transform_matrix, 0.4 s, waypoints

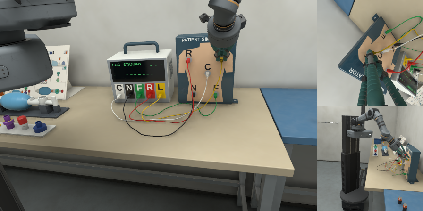R 760 29 222, 51 52 -69, -48 -49 -73, 15. Base. Camera 128 -581 432, 43 79 -43, 86 -51 -8
matrix: 0.711 -0.480 0.514 0.760 -0.703 -0.489 0.517 0.029 0.003 -0.728 -0.685 0.222; gripper: 0.015
base: 0.000 0.000 0.000

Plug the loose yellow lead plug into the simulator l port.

matrix: 0.711 -0.482 0.512 0.759 -0.703 -0.494 0.512 0.030 0.006 -0.724 -0.690 0.220; gripper: 0.026
